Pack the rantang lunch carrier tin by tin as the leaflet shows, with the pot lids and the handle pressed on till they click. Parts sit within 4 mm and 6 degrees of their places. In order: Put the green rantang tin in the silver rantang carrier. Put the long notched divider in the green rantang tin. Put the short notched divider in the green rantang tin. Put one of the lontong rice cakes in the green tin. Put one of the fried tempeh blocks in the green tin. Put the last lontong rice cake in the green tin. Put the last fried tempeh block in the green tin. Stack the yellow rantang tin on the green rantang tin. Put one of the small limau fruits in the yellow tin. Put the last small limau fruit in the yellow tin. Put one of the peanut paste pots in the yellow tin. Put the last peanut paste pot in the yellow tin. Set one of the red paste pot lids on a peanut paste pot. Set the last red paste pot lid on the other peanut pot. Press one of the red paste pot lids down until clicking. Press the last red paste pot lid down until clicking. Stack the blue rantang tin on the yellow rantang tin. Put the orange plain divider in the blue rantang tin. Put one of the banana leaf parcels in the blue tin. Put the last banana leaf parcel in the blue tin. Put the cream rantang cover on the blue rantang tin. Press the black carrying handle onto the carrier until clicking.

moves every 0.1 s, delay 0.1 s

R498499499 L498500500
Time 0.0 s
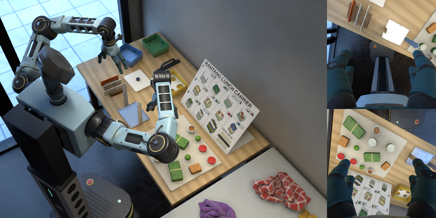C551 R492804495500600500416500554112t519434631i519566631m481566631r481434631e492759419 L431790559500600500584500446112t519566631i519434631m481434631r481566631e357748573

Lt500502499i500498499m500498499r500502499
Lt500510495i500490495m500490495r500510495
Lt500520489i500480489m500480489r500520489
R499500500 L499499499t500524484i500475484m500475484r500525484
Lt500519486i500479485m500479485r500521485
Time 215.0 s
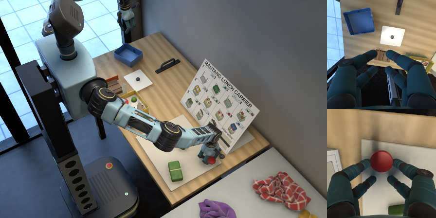C551 R550869477504600503422505438038t519474630i519527631m481518629r481482629e496770438 L445792629500600500567500426014t519515631i519485631m481485631r481515631e368742630

R473459524500510500500t500503500m500503501r500497501
R461463534500514501500i500495500m500504501r500496501
R455468540500516501500t500503500i500496500r500496501
R452474543500517501500t500502500m500503501
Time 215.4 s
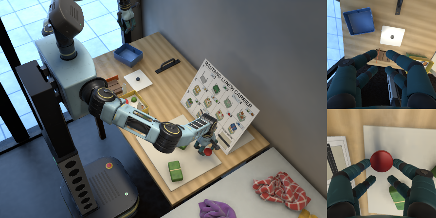C551 R541856485505600503415506448038t519473631i519528631m481521630r481480630e495763433 L445792628500600500567500426014t519515631i519485631m481485631r481515631e368742630

R451478544500517501500i500497500m500503501r500497501
R450480545500518501500i500497499
R450481545500518501500m500502500
R450482545500518501500e509501522
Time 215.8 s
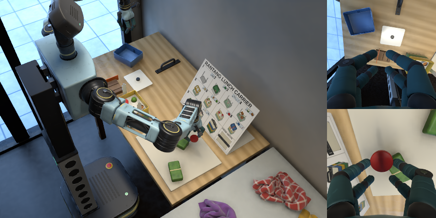C551 R525849500506600501406506466039t519473631i519528631m481524631r481477631e497762435 L445792629500600500567500426014t519515631i519485631m481485631r481515631e368742630

R449482545500517501500t500501500r500499500e510502527
R449482545500517501500i500497500m500501500e510503531
R449483544500518501500e509505535
R450483544501518500500r500499500e508505539
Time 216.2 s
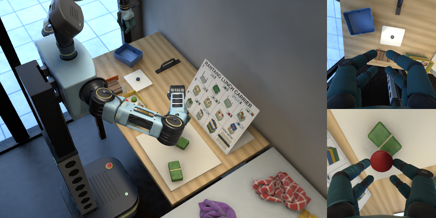C551 R508843516505600500401505486039t519473631i519528631m481525631r481476631e500763445 L445792629500600500567500426014t519515631i519485631m481485631r481515631e368742630

R449483543501518500500
R448484543500518500500
R447485542500518501500
R446488541500518501500
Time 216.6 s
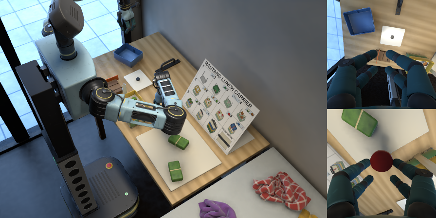C551 R491837531506600499400506508039t519473632i519528631m481525631r481475631e501765460 L445792629500600500567500426014t519515631i519485631m481485631r481515631e368742630

R445492539501518501500i500498499
R446500536501517500500
R450509531501515500500
R462521522500511500500e485516535
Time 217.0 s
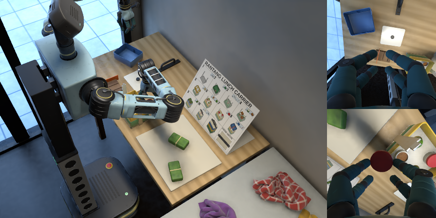C551 R472835544505600498404506529039t519473632i519528631m481525631r481475631e498770478 L444792629500600500567500426014t519515631i519485631m481485631r481515631e368742630

R477529513501507501500e488515521
R490524504501503501500
R497514500
hold
